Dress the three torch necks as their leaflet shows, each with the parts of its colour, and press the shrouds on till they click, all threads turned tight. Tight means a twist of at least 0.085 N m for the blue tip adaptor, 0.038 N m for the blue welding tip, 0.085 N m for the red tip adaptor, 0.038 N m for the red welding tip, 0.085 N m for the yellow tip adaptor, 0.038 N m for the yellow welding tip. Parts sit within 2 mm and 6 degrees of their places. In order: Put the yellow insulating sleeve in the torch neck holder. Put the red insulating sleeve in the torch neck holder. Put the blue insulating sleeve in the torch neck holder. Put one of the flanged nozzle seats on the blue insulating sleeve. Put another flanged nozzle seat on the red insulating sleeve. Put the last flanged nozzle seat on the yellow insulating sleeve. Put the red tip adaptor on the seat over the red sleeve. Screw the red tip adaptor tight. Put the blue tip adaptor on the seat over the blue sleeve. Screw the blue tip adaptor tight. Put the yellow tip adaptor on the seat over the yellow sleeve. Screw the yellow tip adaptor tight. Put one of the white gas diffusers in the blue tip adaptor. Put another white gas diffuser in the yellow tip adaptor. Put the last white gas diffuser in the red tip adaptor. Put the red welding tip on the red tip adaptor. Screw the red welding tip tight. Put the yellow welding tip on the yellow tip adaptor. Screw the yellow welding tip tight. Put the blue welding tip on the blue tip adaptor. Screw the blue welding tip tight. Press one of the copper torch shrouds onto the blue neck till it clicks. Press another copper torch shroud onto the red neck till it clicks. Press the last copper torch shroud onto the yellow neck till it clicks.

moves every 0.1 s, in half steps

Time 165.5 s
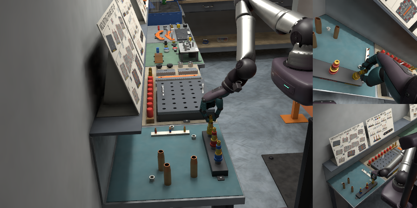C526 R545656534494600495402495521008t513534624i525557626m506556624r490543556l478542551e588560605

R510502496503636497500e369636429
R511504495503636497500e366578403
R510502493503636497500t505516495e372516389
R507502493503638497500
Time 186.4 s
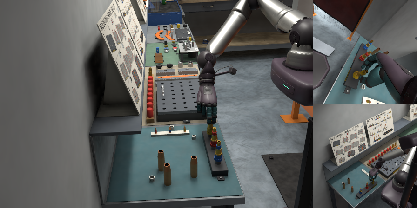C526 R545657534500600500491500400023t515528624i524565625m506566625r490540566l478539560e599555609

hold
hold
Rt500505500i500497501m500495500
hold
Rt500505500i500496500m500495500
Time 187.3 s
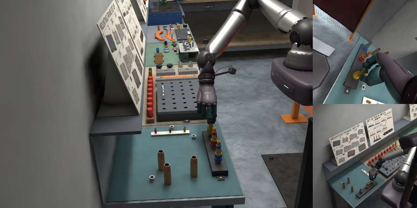C526 R545656534500600500492500400013t515531625i524558626m506561626r490540566l478539560e599555609

Rt500510498i499496498m500495498r500500499l501500499
Rt501515496i498494497m500492497r500500497l501500497
Ri498493498
R500498500500502500500r500500497
R500498500500528500500r500500497l501500497
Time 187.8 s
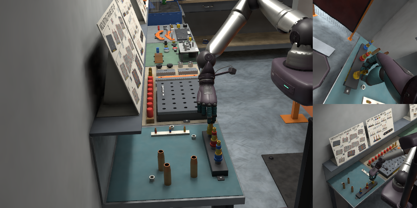C526 R545657534500600500492500400010t515534625i523557626m506560626r490540563l479539557e599555609

R501500501500558500500
R501500501500592500500t501514496i499493497r500500497
R503500500500612500500m500492496r500501497l500500498
R503500497500626500500t501513496m500492497l500500498
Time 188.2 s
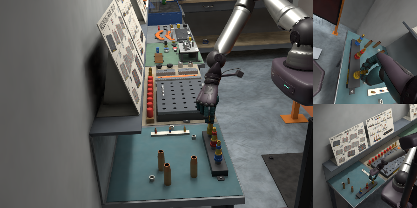C526 R545657534501600500451500413009t515534625i524556625m506560626r490540560l479539554e598543604

R501498499500632500500t502515495m500491496r500501497e375366348
R501498501501636501500t503517494m499490496l500501498
R501498504504638502500t504519494r500501498
R503498506506638500500e390498387
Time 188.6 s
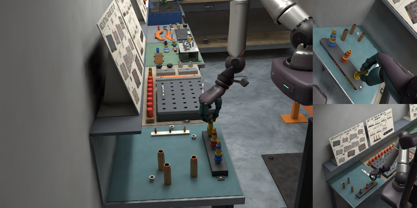C526 R545657533500600497404500472009t514533625i524555625m506559625r490541557l479540552e578525581

R504500504504638499500r500501499l500501499
R506500503504638499500
R507500502504636499500e421536423
R507500502503636497500
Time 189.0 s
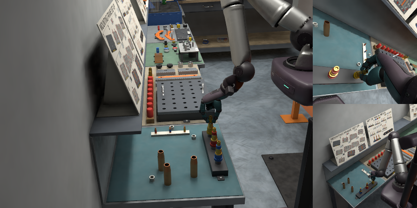C526 R545657533499600498408500540009t516534625i524556625m506559625r490542556l478541551e563529567

R507500499503636497500
R507500499501636499500e461540471
R507500499500636497500
R507500499500636497500
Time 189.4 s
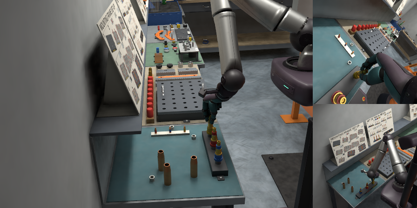C526 R544657533499600500473500596009t516535625i524557625m506559626r490542556l478541551e555536561

R506500497500636497500t500517494i498492498r499501500l500501500e484542515
R506500497499636499500
R506500500499636499500
R506500500499626499500
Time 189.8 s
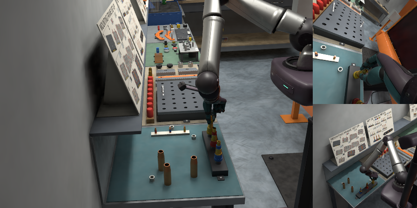C526 R544657534499600501549500587009t517535625i524557626m506559626r489543556l478542551e554542564

R506500500499612499500e513530548
R507500499499578499500
R507500499497542500500
hold
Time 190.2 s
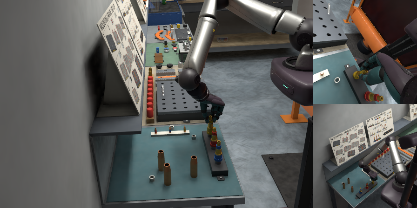C526 R544657534500600501586499552009t517534625i524557626m506559625r489543556l478542551e556546570

hold
hold
R501498499500500500500t498518493i498493497
hold
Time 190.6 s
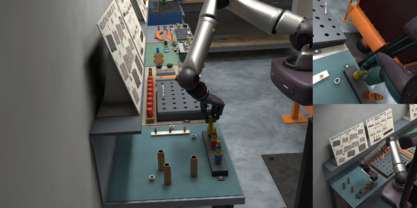C526 R544657534500600501587500550009t516534625i524556626m506559625r489543556l478542551e556546571

hold
hold
R503498500500500500500
hold
hold
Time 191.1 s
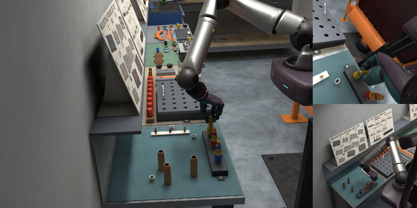C526 R544657534500600501587499549009t516534624i524556625m506559626r489543556l478542551e556546571

hold
R506500497499494501500t499514495i499494498m500493497
R507500496497492500500t500505499i500498500m500497499
R507500496497488500500t500499500i500501500m500501500
R506500497497482500500t500497500i500503500m500503500
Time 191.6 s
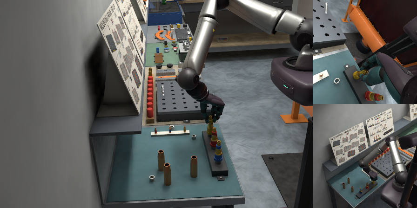C526 R545657534501600501586499551011t516532625i524557626m506559626r489543556l478542551e556546571

R504500496499458501500t499496500i500505500m500506500
R503500497499430501500t499495499i500508499m500506500r500499504l500500502
R500500497499400501500i499508499l501498505
R499500499500378500500t499499500i499504500r500498507l501497505e491474459
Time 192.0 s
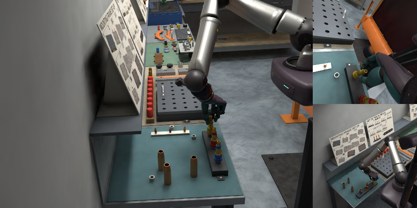C526 R545657533500600500564500576023t515527624i524565625m506565626r490542559l478541553e554544567

R500498500501366501500l501498505
R501498499501362501500r500501503l500500503
R504498499501360501500t500501500m501500500r500500502l500500502e510460482
R504498499500360500500r500500502l500500502
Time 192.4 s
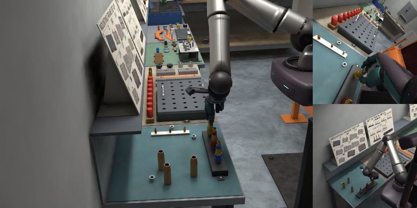C526 R545657533500600500502500600024t515527625i523566626m506566626r490541564l478540558e554538561

R506498500500360500500
R506498500500360500500l501500501e538458525
R507498502500362500500r500499501
R506498500499362501500e561462564
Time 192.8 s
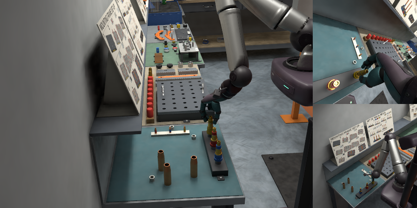C526 R545657533500600500422500563023t515528625i523566626m507566626r490541565l479539559e560531564

R504498502499360501500
R506498503499360501500e590468588
R506498503499360501500
R506498506499362501500
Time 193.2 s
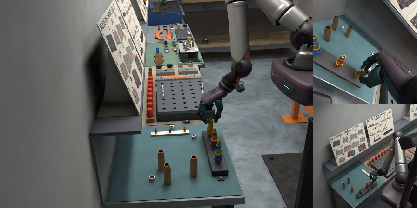C526 R545657532500600499401500488023t515528625i523566626m507566626r490540566l479539559e573525576

R505500509500372500500
R504502513503392500500
R502502514503430500500
R500500511501464501500
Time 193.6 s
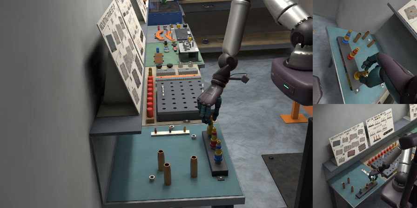C526 R545657533500600500429500430023t515528625i523566626m507566626r490540566l479539559e589530593

hold
hold
hold
hold
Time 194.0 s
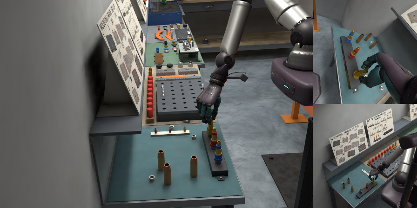C526 R545657534500600500433500426023t515528625i523566626m507566626r490540566l479539559e592533596

Rt500505500i500494500m500494500
hold
Rt500505500i500494500m500494500
Rt500505500i500494500m500499500
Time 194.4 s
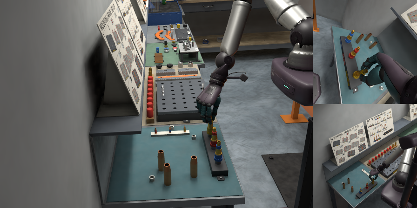C526 R545657534500600500432500426014t515532625i523561626m507561626r490540566l479539559e592533596

Rt500505500i500499500
Rt501508497i499495498m499495497r500500499
Rt501514495i499493497m499491496r500500497l500500497
Rt502515494i499491497m499490496
R501498499499516499500t501515495i499491497r500500497l501500497
R503498497499546499500r500500497l501501498e449456441
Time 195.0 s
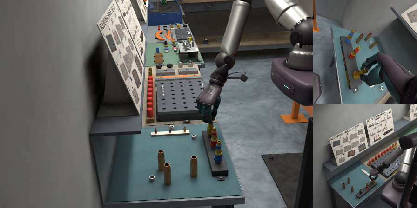C526 R545657534500600500431500427010t515534624i524559625m506559625r490540563l479539557e591532596

R503498497499582499500l501501498
R501498499500612500500t502516494m500491496r500500497l500500498e397452380
R503498500503630500500t504519493i498493497m500490496r500501497l500500498
R503498503504636502500t505522491i498493497m500489495l500500498e395502390
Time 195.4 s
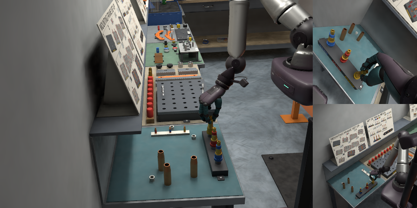C526 R545657533500600497403500474009t513533624i524556625m506559625r490540560l479540554e577525580

R506498503506638500500t505524491i498493497r500501497l500501498
R507500502504640499500t505523491l500501498e413530412
R506498500504640499500i498491497r500501498
R506500500503640497500e441536438
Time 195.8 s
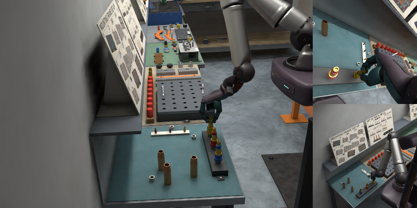C526 R545657534499600499414500551009t515534624i523558625m507559625r490541557l478541552e562529565

R506498497501640499500
R506498497501640499500r500501499l500501499e464540477
R506500497501640499500
R504500499500638497500
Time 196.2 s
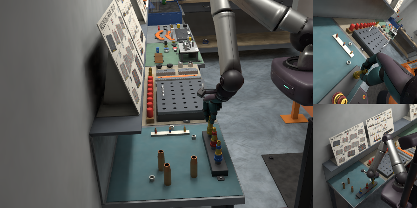C526 R545657534499600500468500595009t515535624i524558625m507559625r490542556l478542551e555535559

R504498499499626499500
R506498500499604499500t503515495i499493497m499491496r499501500e497530525
R506498500499578499500
R506498500499556499500t507517494i498492497m499489495
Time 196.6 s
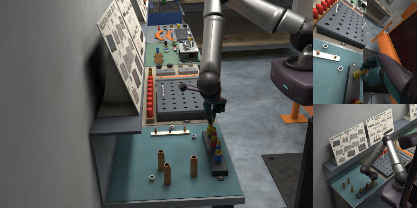C526 R545657533499600501541500591009t512535624i525558625m506559625r490543556l478542551e554540562

R504498502499538499500t507515495i498492497m499492496
Rt507516495i497491497m500493497
Rt508518494i497490497m500492497
Rt509521492i497489496m500491496
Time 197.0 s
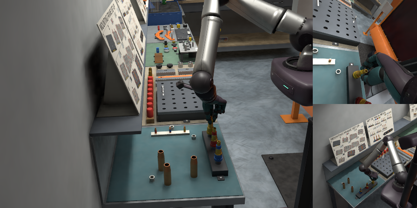C526 R545657534500600500555500583009t512534624i524559625m507558625r489543556l478542551e554541564

Rt509522492i497488496
Ri497488495
hold
hold
Rt510522491
hold
R503498503
hold
Rt511522491i497487495
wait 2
Rt506512497i498493498m499496499
Rt499500500i500499500m500499500
R501496501t499498500i500502500m500502500
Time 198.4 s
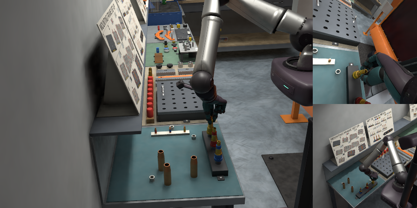C526 R545657534500600500555500584010t513533624i524559626m506557625r489543556l478542551e554541564

R501492501500498500500t500497500i500504500m501505500
R501474501500492500500t502494500i500508500m500509500r500499502l500499501
R501454499500480500500t503494500m500508500r500500504l501497503
R502442493500452500500t502496500i500504500r500499503l500498504
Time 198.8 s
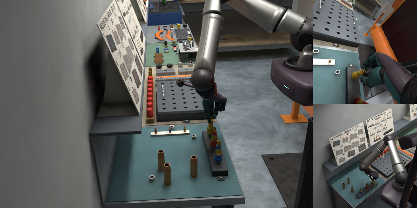C526 R545655534500600500553500585021t513529624i524564625m507564625r489542557l478542551e555538564

R502442484500424500500t501499500r500498506l501498506
R504456469500404500500t501501500e516450474
R503468453500396500500r500500504l501500504e508462468
R504482444500394500500r500500502l501500502e501474463
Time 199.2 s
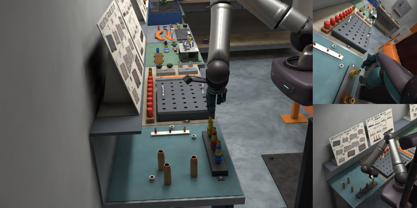C526 R545646530500600500506500600025t515527624i524567625m507567625r490540563l478539558e559530560

R504488438499394501500r500500502e501478463
R504494438499394501500l500500501e504480469
R504496438499394501500l500500501e505482476
R504496438500392500500r500500501e509484483
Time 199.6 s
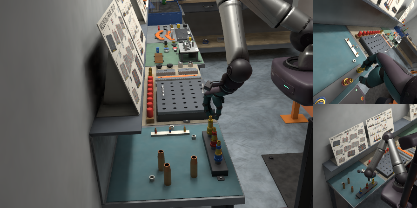C526 R545644519500600500447500585025t515527624i524567625m507567625r490541565l478539559e559526554

R503496436500392500500e510482493
R504496438499394501500e516482502
R504498438499394501500e518482510
R504498438499394501500e522484520
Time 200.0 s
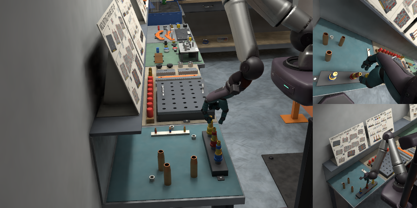C526 R545644508500600500407500538025t515527624i524567625m507567625r490541566l478539560e561523554

R504498438499394501500e525484526
R504498438499394501500e528486532
R504498438499396501500e523490530
R504504438500414500500e507500516
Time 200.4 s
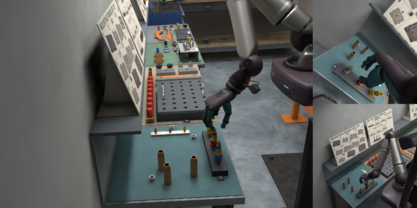C526 R545644499500600500401500484025t515527624i524567625m507567625r490541566l478539560e565521557

R503510439500436500500
R501522455497462500500
R501532475497482500500
R502526493
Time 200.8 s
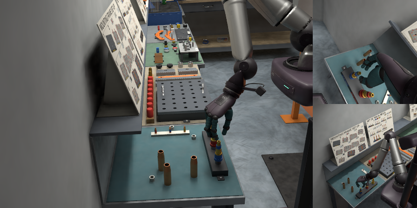C526 R545647489500600500414500450025t515527624i524567625m507567625r490541566l478539560e562524557

hold
R501504501
hold
hold
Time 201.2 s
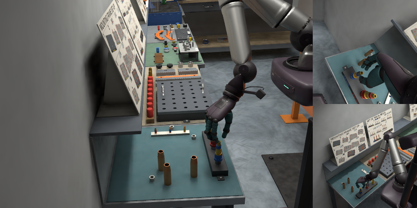C526 R546649489500600500414500449025t515527624i524567625m507567625r490541566l478539560e560527558

hold
R501516501
R501534501
R501544501
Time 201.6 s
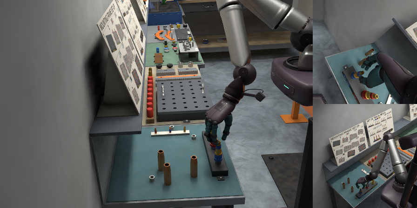C526 R545652489500600500414500449025t515527624i524567625m507567625r490541566l478539560e558529558

R501542501
R503528500
hold
hold
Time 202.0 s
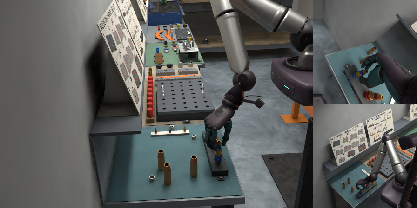C526 R545657489500600500414500449025t515527624i524567625m507567625r490541566l478539560e554536559

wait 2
Rt500504500i500495500m500496500
hold
Rt500504500i499494500m500496500
Rt500504500i499494500m500496500
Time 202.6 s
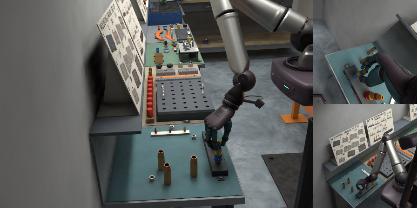C526 R545657489500600500414500449017t515531624i524562626m507563625r490541566l478539560e554536559

Ri500494500m500496500
Rt500504500i500494499m500496500
Rt500501500i500498499m499500500
Rt501511497i498494498m499496498r500500499l500500499
Rt502521492i498489496m499491496r500500497l501500497
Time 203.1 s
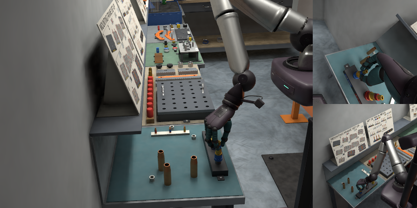C526 R545657489500600500414500449012t515533625i524559626m506561625r490541566l478539560e554536559

Rt503528488i497485494m499487494
R501498501500504500500t503526489r500500497
R500498503500508500500i496485494m500487494r500500497l501501497
R500498503500518500500t502525489
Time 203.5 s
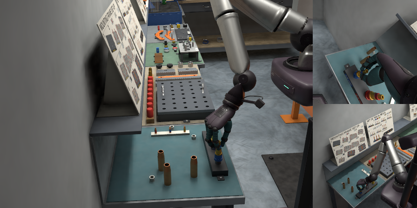C526 R546657489500600500413500451008t515535624i524557625m505559625r490540562l479539556e554536558

R500498503500526500500r500500497e489512488
R501498501500528500500r500501497l500500498
R503498503500524500500
R501498504500520500500t504526489r500501497l500500498
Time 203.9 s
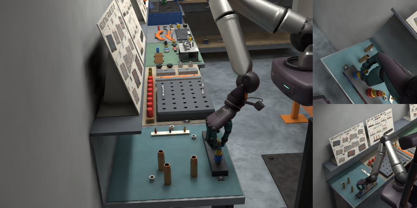C526 R545657489500600499407500464009t514535624i523557625m507560625r490541559l479540553e552538556

R501498504500516500500
R501498504500514500500
R501498504501514501500i498486494r500501499l500501499
R501498504501514501500
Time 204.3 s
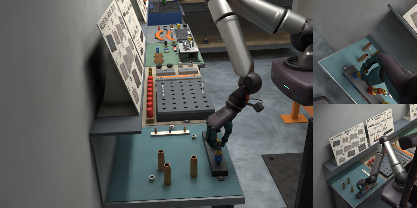C526 R545657488500600499404500472009t513535624i523556625m507560625r490542557l479540552e551539554

R501498501500500500500
hold
Rt507526489m498486493r500501499l500501499
hold
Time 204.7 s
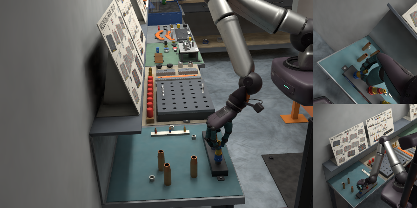C526 R545657489500600499404500472008t513535624i524556625m507560625r490542556l478541551e551539554

hold
R501498501500510500500
R503498503500522500500
R501498501500532500500
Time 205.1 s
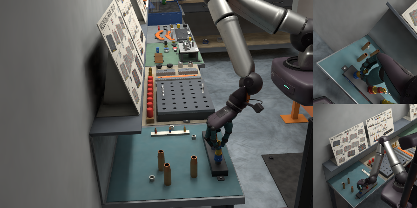C526 R546657489500600499403500474008t513535624i524556625m505559625r490543556l478542551e550540553

R501496501500534500500e488518481
R501496501500526500500t509526489
hold
hold
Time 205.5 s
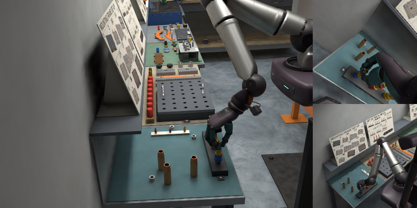C526 R546657488500600499400500491007t511535623i524555625m505560625r490543556l478542551e548542551

hold
Rt508520492i497491496m500490495
R500496503t503507498i499497499m500496499
R500494503500498500500t500499500i500501500m500501500
R501490504t498497500i500503500m500503500
R501470504t498496500i500505500m500505500
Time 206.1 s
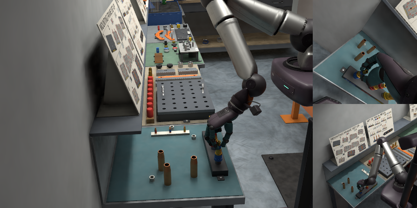C526 R545656488500600500400500491012t513532624i525557625m505561625r490543556l478542551e549542551

R500446503500496500500t501492500i500512500m500509500r500498504l500499504
R487424498500486500500t502493500i499512500m501505500r500499504l500499503
R469416494500476500500t503496500i499507500r500498507l501498506e570402527
R435440487500470500500r500500504l500499502e556428527
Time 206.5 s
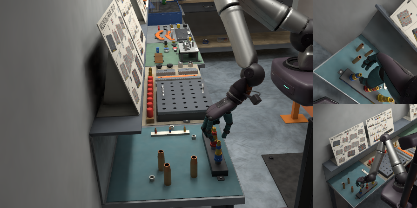C526 R543646488500600500401500485029t514525624i524569625m506568625r490541560l478540554e556529553

R404474481500466500500r500500504l501498503e529468519
R383506476500466500500r500500502l501499503e500502508
R378520476499464501500r500500502l501500504
R378526476499466501500l500500502
